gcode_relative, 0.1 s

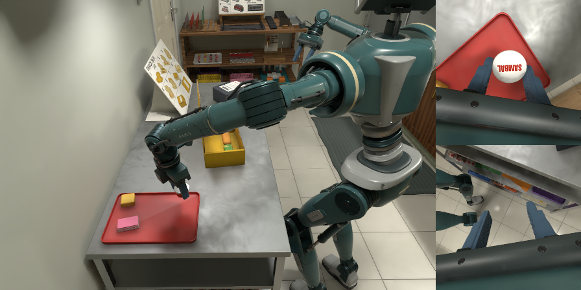R 505 -193 1019, -3 56 -83, 100 3 -2, 55. L 202 626 896, 1 -17 -99, -100 -9 0, 46. Base. Camera -419 884 1533, 68 -44 -58, -56 -83 -4

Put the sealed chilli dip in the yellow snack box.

T2 G91 G1 X-1.3 Y-9.4 Z2.1 A0.2 B0.1 C3.9 S43.9
